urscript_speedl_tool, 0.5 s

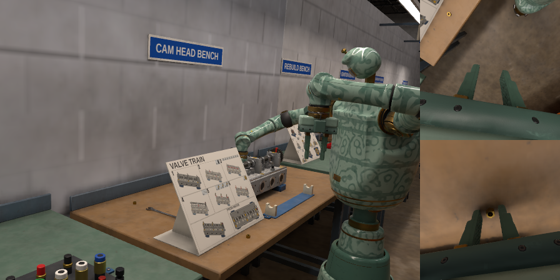R 186 518 1931, 0 100 0, 58 0 82, 28. L 337 218 1149, 0 100 0, 99 0 -11, 36. Base. Camera 534, 1 16 99, 100 -6 0

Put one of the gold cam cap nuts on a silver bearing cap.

speedl(in_tool([-0.001, 0.000, 0.001, 0.00, 0.00, 0.00]), a=5) # right
rq_move(254) # right
speedl(in_tool([0.000, 0.000, 0.000, 0.00, 0.00, 0.00]), a=5) # left
rq_move(172) # left
set_base([0.000, 0.000, 0.000])
